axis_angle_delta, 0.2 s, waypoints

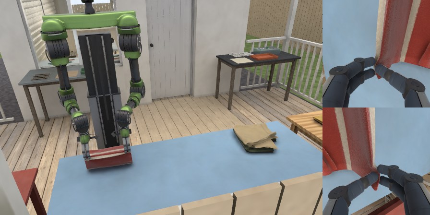R 385 -141 942, 47 0 -88, 88 1 47, 0, tips 0 -5 141, 12 10 146, -12 10 145. L 387 108 942, 47 0 -88, -88 0 -47, 0, tips 0 7 142, 12 -10 146, -12 -9 145. Base. Camera 1621 75 1857, -87 19 -45, 23 97 -4

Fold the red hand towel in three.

right position: -0.5 0.0 0.2; rotation: -0.06 -1.00 0.00 0.4; thumb: 0.0 1.6 -0.8; index: 0.0 -1.7 -0.8; middle: 0.0 -1.6 -0.8
left position: -0.5 0.0 0.2; rotation: 0.08 -1.00 -0.04 0.4; thumb: 0.0 -1.7 -0.9; index: 0.0 1.8 -0.9; middle: 0.0 1.6 -0.8
base: -4.1 0.0 -0.1
